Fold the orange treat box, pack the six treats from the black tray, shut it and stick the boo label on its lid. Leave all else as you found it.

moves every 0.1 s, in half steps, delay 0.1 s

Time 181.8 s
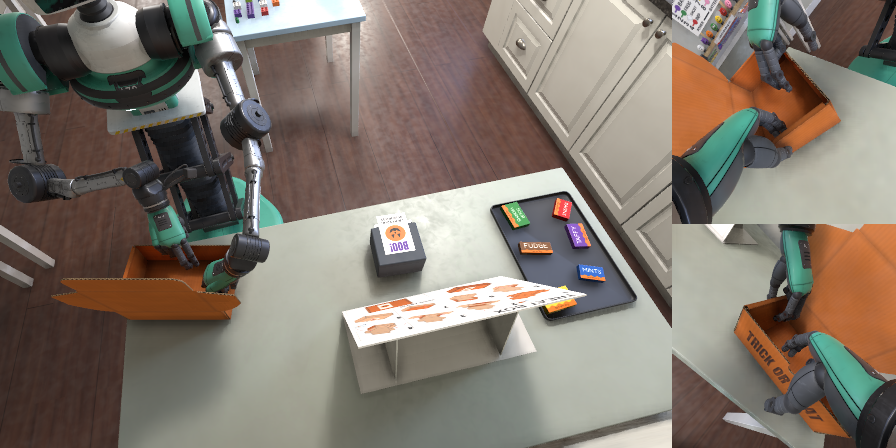C559 R397715366501600498537498407086t515497624i523598626m507596625r490540567l478540559e305688401 L428718340505600493600495498017t516454624i523422625m506423624r490457559l479459553e443665421

R506440501497492500500i500499500
R509456499490478500500r500500499 Lt503471485i499513498m500512497r500501499
R517472496482458498500
R521484495476446497500 Lt503469483i499514498m500513497
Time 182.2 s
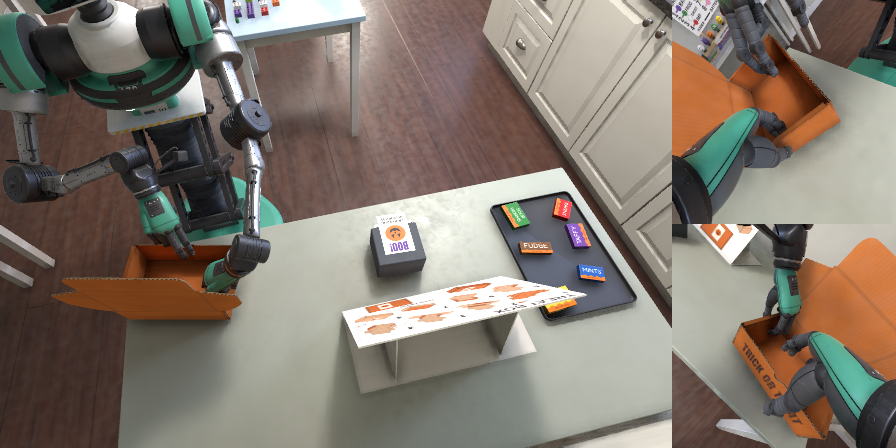C559 R399704367503599490552490415086t515496624i523597626m506597625r490540567l479540559e304685398 L428719340504600493600496498017t516454624i523422625m506423624r490457558l478459553e443664421

R521490495474444499500
R521492495473444497500e457480491 Lt504467482m500514497r500500499l500499499
R521494492475444496500e457476491 Lt504467481i499515498m500515497r500500498
R520496493476444497500 Lt504466480i499516497
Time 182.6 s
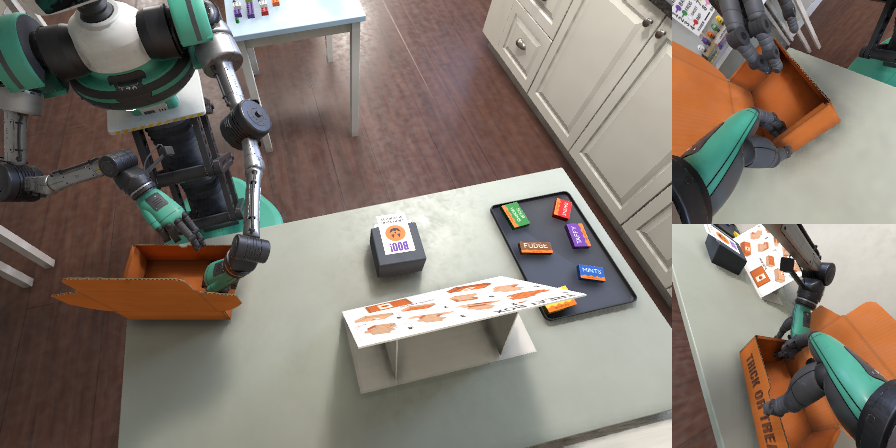C559 R403702366513596474582475448086t515496624i523597626m506597625r490540567l479540559e295680396 L428719340504600493600495498016t516454624i523423625m506423624r490456558l478458552e443665421

R519494492475444496500 Lt504465479m499516496
R519494492475444496500
R520496490476444497500
R521498492476444497500
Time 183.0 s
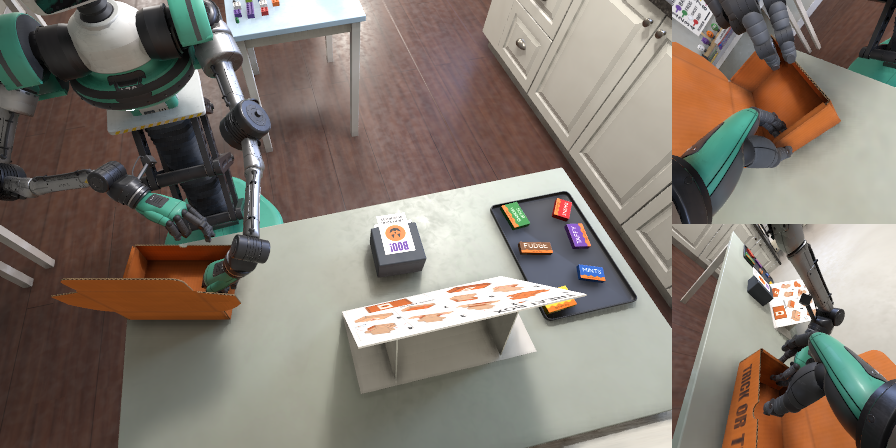C559 R408699365528589465594467491086t515496624i523597626m506597625r490540567l479540559e289674393 L428719340504600493600495498016t516454624i524423625m506423624r490456557l478458552e442664421

R522498489475444496500
R523498488475444496500
R526502484480454497500
R532508482483464497500
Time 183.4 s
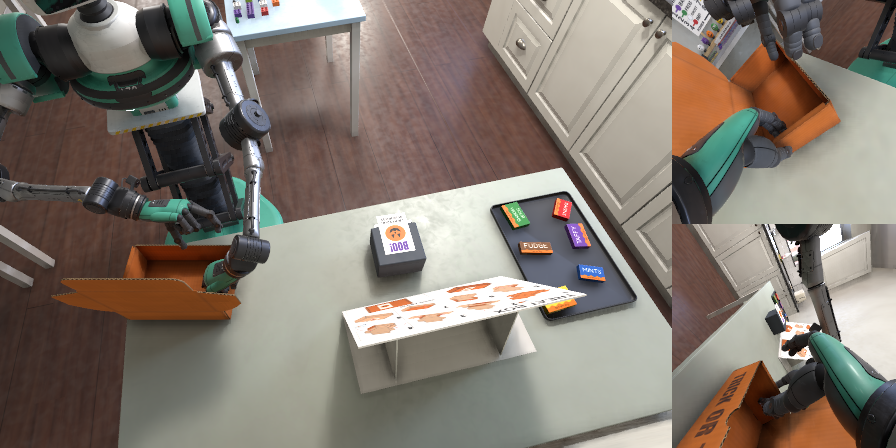C559 R413698363545582464588467534086t515496624i523597626m506597625r490540567l479540559e290664388 L428719340504600494600495498016t516454624i524423625m506423624r490456557l478458552e442664421

R540520484490478500500
R543532484497490500500
R531550485
R517562486
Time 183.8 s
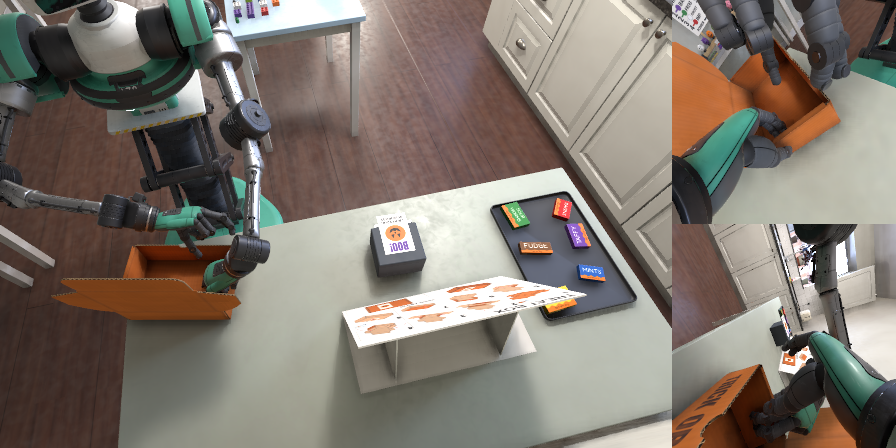C559 R421705361549580466583468545086t515496624i523597626m506597625r490540567l479540559e299668388 L428719340504600494600495498016t516454624i524423625m506423624r490456557l478458552e442664421

R509566489
R507562493
R510552493
R511538495
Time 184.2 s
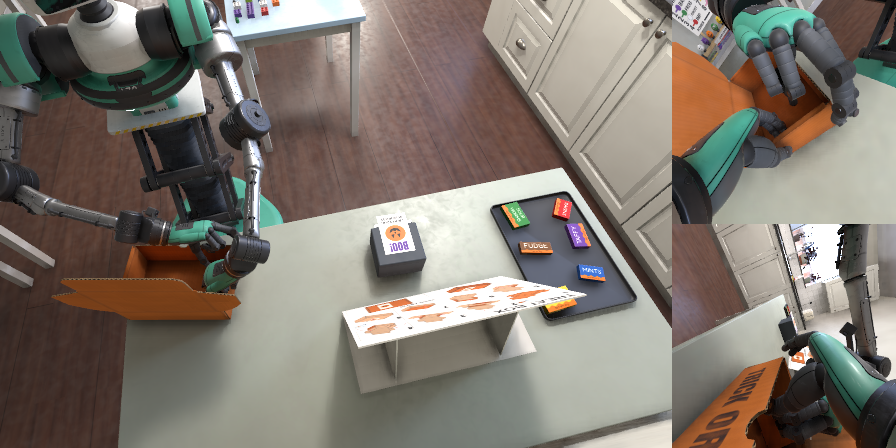C559 R422716360549580466583468545086t515496624i523597626m506597625r490540567l479540559e302673390 L428719340504600494600495498016t516454624i524423625m506423624r490456557l478458552e442664421

R507522495
R503510498
hold
hold
